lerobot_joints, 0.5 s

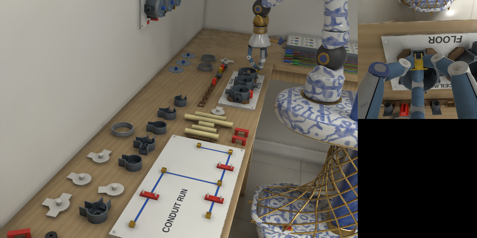R joints 35 5 12 131 -3 50 -77, 330 -119 76, -9 1 -100, 55 84 -4, 6, tips 0 -10 147, 13 8 146, -6 4 145. Torso joints 489. Base. Camera 255 1476 655, 22 -84 -49, -96 -28 5
{"j1.pos": 34.6, "j2.pos": 5.2, "j3.pos": 12.4, "j4.pos": 130.6, "j5.pos": -3.2, "j6.pos": 49.6, "j7.pos": -76.8, "grip.pos": 4, "thumb_x.pos": 0.0, "thumb_y.pos": -10.2, "thumb_z.pos": 146.7, "index_x.pos": 12.7, "index_y.pos": 7.7, "index_z.pos": 146.4, "middle_x.pos": -6.4, "middle_y.pos": 4.3, "middle_z.pos": 145.4, "t1.pos": 489.4, "forward.pos": 0.0, "left.pos": 0.0, "turn_left.pos": 0.0}

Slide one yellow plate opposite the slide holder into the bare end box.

{"j1.pos": 34.4, "j2.pos": 6.3, "j3.pos": 12.4, "j4.pos": 131.2, "j5.pos": -3.6, "j6.pos": 47.8, "j7.pos": -76.4, "grip.pos": 2, "thumb_x.pos": 1.0, "thumb_y.pos": 6.8, "thumb_z.pos": 136.8, "index_x.pos": -6.6, "index_y.pos": -7.9, "index_z.pos": 132.5, "middle_x.pos": 8.6, "middle_y.pos": -5.7, "middle_z.pos": 134.4, "t1.pos": 489.2, "forward.pos": 0.0, "left.pos": -0.2, "turn_left.pos": 0.0}
